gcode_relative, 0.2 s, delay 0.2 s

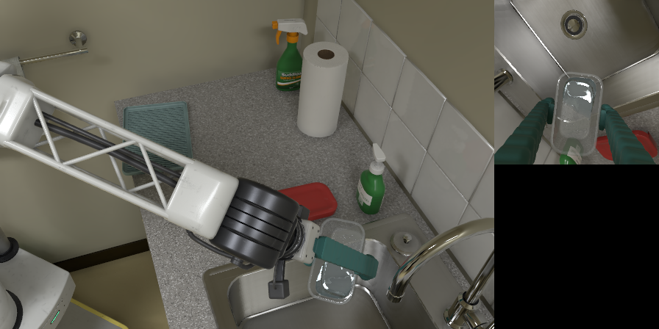R 893 322 105, 18 53 -83, -97 -2 -23, 90. Camera 979 -234 955, -31 61 -73, 90 45 0

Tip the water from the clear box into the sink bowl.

G91 G1 X-3.1 Y-7.3 Z4.1 A7.8 B-2.7 C-0.4 S75.7
